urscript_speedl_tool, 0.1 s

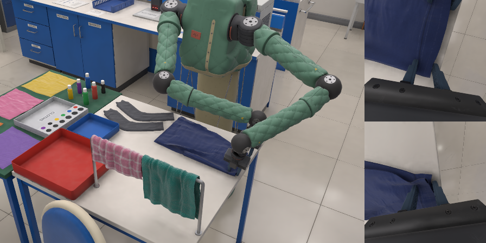R 359 1225 1535, -19 97 -13, 86 11 -50, 34. L 293 1225 1418, -2 97 25, 87 13 -47, 34. Base. Camera 1242, 2 56 83, 100 -4 0

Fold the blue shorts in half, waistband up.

speedl(in_tool([0.001, -0.009, 0.000, 0.02, -0.04, 0.00]), a=5) # right
rq_move(184) # right
speedl(in_tool([0.001, -0.013, 0.003, -0.02, 0.02, -0.01]), a=5) # left
rq_move(184) # left
set_base([0.000, 0.000, 0.00])
